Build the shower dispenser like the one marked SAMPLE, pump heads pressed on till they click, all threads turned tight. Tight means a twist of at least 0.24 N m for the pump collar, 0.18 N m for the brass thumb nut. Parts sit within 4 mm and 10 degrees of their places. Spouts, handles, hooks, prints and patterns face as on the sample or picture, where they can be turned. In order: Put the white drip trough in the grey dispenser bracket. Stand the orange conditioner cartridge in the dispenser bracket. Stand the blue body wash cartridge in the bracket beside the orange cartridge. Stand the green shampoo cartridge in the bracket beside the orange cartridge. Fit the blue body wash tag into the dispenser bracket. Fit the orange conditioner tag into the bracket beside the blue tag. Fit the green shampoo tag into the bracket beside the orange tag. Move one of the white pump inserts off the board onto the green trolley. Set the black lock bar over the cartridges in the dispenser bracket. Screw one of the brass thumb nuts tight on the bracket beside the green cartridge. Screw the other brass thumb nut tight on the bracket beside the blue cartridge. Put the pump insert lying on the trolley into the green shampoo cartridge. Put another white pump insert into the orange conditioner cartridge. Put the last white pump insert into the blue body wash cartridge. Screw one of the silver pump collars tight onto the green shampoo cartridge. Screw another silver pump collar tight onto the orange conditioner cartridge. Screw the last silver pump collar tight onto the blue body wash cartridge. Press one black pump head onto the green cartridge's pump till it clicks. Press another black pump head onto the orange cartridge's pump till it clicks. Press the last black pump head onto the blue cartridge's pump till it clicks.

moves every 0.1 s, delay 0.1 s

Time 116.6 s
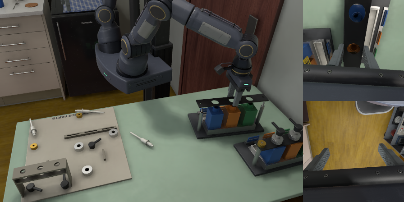C538 R385621605500600500547500412110e455557639 L581659447499600500484500599040e512573470

hold
hold
L499499501
hold
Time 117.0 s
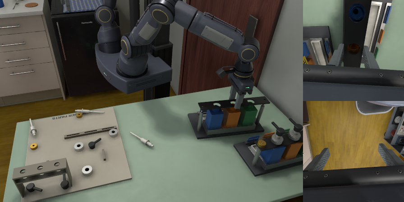C538 R385621605500600500547500412110e455557639 L582661447500600500484500599040e513574470

hold
hold
L498499500
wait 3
L499500501
L500502501500501499500
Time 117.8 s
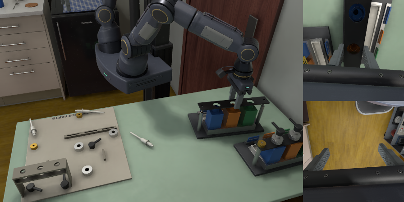C538 R385621605500600500547500412110e455557639 L582661447500600500484500599040e513574470

L500504501
L499505501
L499505501
L499505501
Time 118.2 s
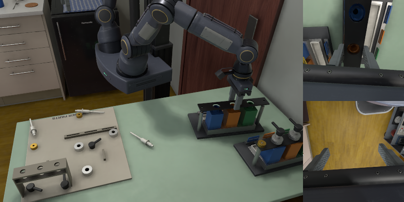C538 R385621605500600500547500412110e455557639 L582663447501600500485500599040e513574470

L500505501
L500499501
hold
hold
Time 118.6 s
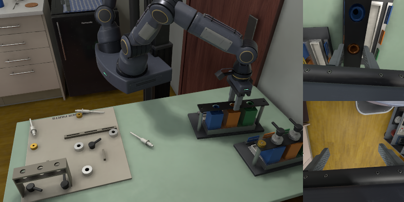C538 R385622606500600500547500412110e455557639 L582663447501600500485500599040e513574469

hold
hold
hold
hold
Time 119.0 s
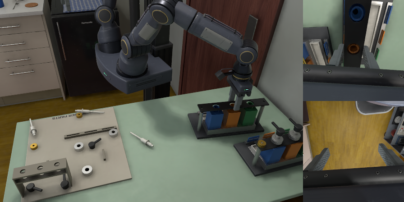C538 R385622605500600500547500412110e455557639 L582663447501600500485500599040e513574469

hold
hold
hold
L499500500
L499501500499500500500
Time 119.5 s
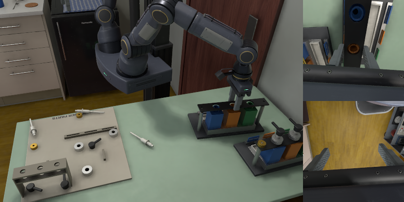C538 R385621605500600500547500412110e455557639 L582663447501600500485500599040e513574469

L499503500
L499506501
L500499500
hold
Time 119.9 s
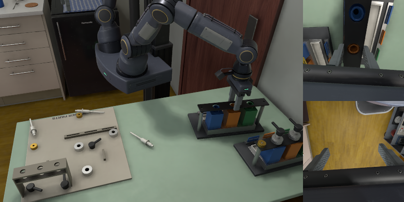C538 R385622606500600500547500412110e455557639 L582663447501600499485501599040e513574470

hold
L499500502
hold
L499499501
